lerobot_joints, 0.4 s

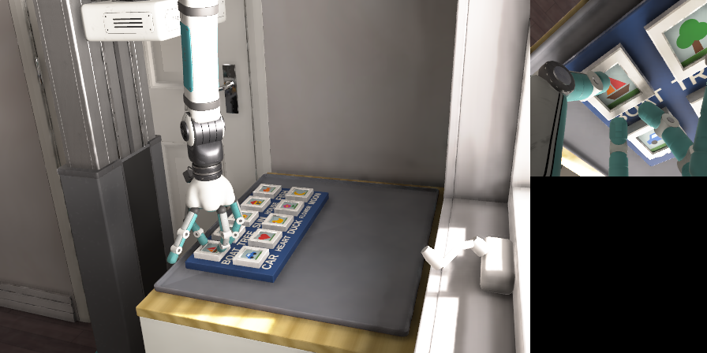R joints 42 72 118 -1 -10 -41, 292 -211 58, 0 0 -100, 100 -1 0, 38, tips 0 -26 146, 111 -36 131, 16 22 147, -16 22 147, -113 -36 129. Torso joints 935. Camera 790 -1118 612, -35 86 -37, 93 36 -6
{"j1.pos": 42.4, "j2.pos": 72.1, "j3.pos": 118.2, "j4.pos": -0.8, "j5.pos": -10.1, "j6.pos": -41.1, "grip.pos": 24, "thumb_x.pos": 0.0, "thumb_y.pos": -26.2, "thumb_z.pos": 146.4, "index_x.pos": 110.5, "index_y.pos": -35.7, "index_z.pos": 131.4, "middle_x.pos": 16.0, "middle_y.pos": 22.3, "middle_z.pos": 146.6, "ring_x.pos": -16.0, "ring_y.pos": 21.8, "ring_z.pos": 146.7, "little_x.pos": -112.6, "little_y.pos": -36.5, "little_z.pos": 129.3, "t1.pos": 935.5}

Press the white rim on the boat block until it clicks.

{"j1.pos": 43.2, "j2.pos": 75.5, "j3.pos": 115.8, "j4.pos": -0.7, "j5.pos": -11.2, "j6.pos": -42.2, "grip.pos": 23, "thumb_x.pos": 0.0, "thumb_y.pos": -27.6, "thumb_z.pos": 147.0, "index_x.pos": 112.4, "index_y.pos": -36.3, "index_z.pos": 129.8, "middle_x.pos": 14.9, "middle_y.pos": 20.3, "middle_z.pos": 146.4, "ring_x.pos": -15.6, "ring_y.pos": 21.3, "ring_z.pos": 146.7, "little_x.pos": -112.1, "little_y.pos": -36.3, "little_z.pos": 129.9, "t1.pos": 935.1}
